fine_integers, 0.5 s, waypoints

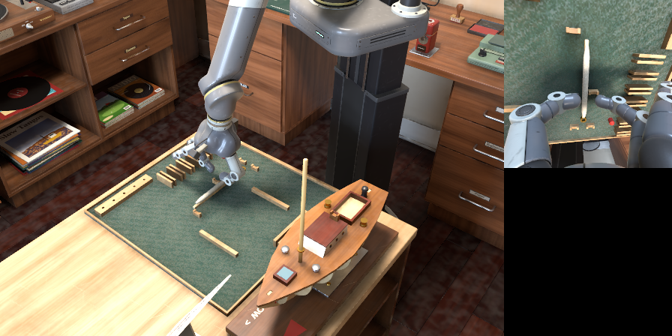R 496 151 882, 5 -12 -99, 39 -91 13, 23, tips 0 -24 158, 30 121 160, 0 22 160, -30 125 157. Base. Camera 888 1158 1806, -34 -69 -64, -89 46 -2
49627,15147,88154,29505,6024,391,2267,0,-2415,15819,3034,12095,16043,0,2182,16035,-3034,12493,15677,0,0,0

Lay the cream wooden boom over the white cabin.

49596,15105,87809,29433,6022,310,2258,0,-2405,15824,3034,12495,15643,0,2191,16027,-3034,12505,15706,-1,5,0
